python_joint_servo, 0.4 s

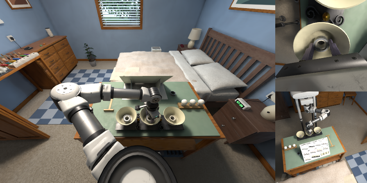R joints -52 99 99 136 89 78 164, 565 -82 96, 0 0 -100, 92 40 0, 48. Torso joints 664. Base. Head 0 45. Camera 251 0 658, 71 0 -71, 0 -100 0
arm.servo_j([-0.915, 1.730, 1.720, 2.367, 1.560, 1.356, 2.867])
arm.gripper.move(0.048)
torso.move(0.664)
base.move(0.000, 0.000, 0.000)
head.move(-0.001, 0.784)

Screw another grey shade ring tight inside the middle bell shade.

arm.servo_j([-0.915, 1.730, 1.719, 2.365, 1.560, 1.357, 2.860])
arm.gripper.move(0.063)
